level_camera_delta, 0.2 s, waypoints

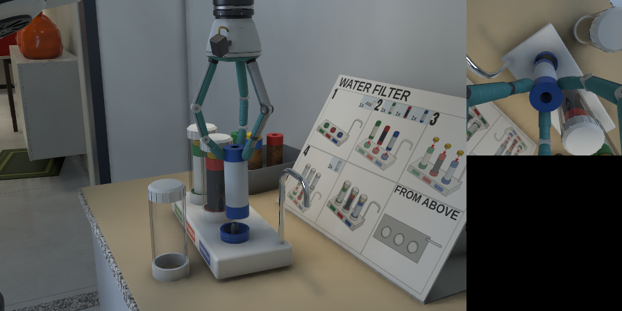R 2 222 758, 1 100 0, -71 0 70, 32, tips 0 -20 198, 20 12 199, -20 12 199. Base. Camera 409, 0 29 96, 100 1 0

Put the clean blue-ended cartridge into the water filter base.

R495505496500500501485t500519494i475484490m525485490 B500500500
